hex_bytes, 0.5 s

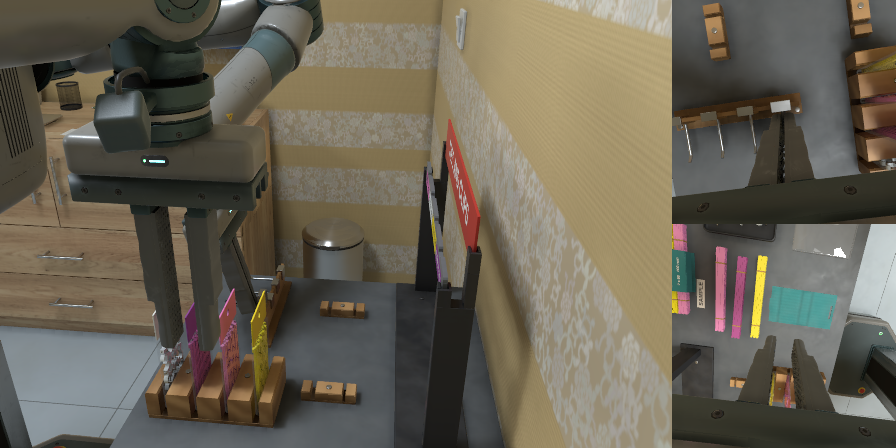R -116 272 378, 0 100 0, -99 0 11, 20. L -131 478 731, 26 96 -3, -11 0 -99, 3. Base. Camera 540, 0 42 91, 100 -1 0

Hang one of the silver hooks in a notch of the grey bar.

800800800800800800D7FBAFA20492800800800FFF800800800
